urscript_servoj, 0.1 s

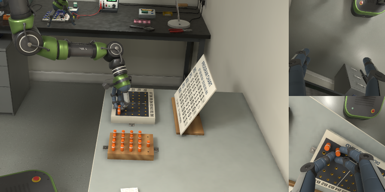R joints 2 0 82 -40 -75 -96, 470 -302 52, 0 0 -100, -21 98 0, 1, tips 0 -10 143, 12 15 146, -12 1 142. L joints 41 33 50 -27 -113 -45, 443 593 138, 0 0 -100, -100 0 0, 126, tips 0 75 145, 12 -74 147, -12 -74 147. Torso joints 845. Base. Camera -85 -1660 895, 39 79 -47, 91 -41 5
servoj([0.0357, 0.0057, 1.4244, -0.7005, -1.3082, -1.6673]) # right
rq_move(253) # right
set_thumb([0.000, -0.010, 0.143]) # right
set_index([0.012, 0.015, 0.146]) # right
set_middle([-0.012, 0.001, 0.142]) # right
servoj([0.7115, 0.5711, 0.8775, -0.4728, -1.9715, -0.7808]) # left
rq_move(0) # left
set_thumb([0.000, 0.075, 0.145]) # left
set_index([0.012, -0.074, 0.147]) # left
set_middle([-0.012, -0.074, 0.147]) # left
set_torso([0.845])
set_base([0.000, 0.000, 0.0000])

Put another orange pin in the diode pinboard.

servoj([0.0434, -0.0092, 1.5069, -0.6909, -1.3535, -1.7165]) # right
rq_move(234) # right
set_thumb([0.000, -0.015, 0.144]) # right
set_index([0.012, 0.019, 0.146]) # right
set_middle([-0.012, 0.012, 0.145]) # right
servoj([0.7129, 0.5696, 0.8797, -0.4730, -1.9715, -0.7822]) # left
set_base([0.000, 0.000, 0.0002])
